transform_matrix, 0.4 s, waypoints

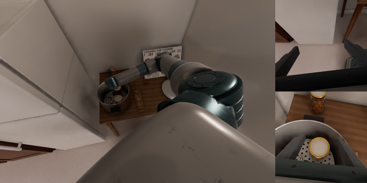R 635 -307 947, 54 -35 -76, -54 -84 0, 86. L 314 374 920, 61 -27 -74, -40 -92 0, 128. Base. Head -44 56. Camera 103 -50 1635, 40 -39 -83, -70 -71 0
right matrix: 0.643 -0.541 0.542 0.635 -0.410 -0.841 -0.352 -0.307 0.646 0.004 -0.763 0.947; gripper: 0.086
left matrix: 0.681 -0.402 0.612 0.314 -0.301 -0.916 -0.266 0.374 0.668 -0.003 -0.745 0.920; gripper: 0.128
base: 0.000 0.000 0.000
head: -0.775 0.974

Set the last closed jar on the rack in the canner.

right matrix: 0.651 -0.440 0.618 0.779 -0.319 -0.898 -0.303 -0.374 0.689 0.001 -0.725 0.961; gripper: 0.090
left matrix: 0.681 -0.402 0.612 0.315 -0.302 -0.916 -0.266 0.374 0.667 -0.003 -0.745 0.920
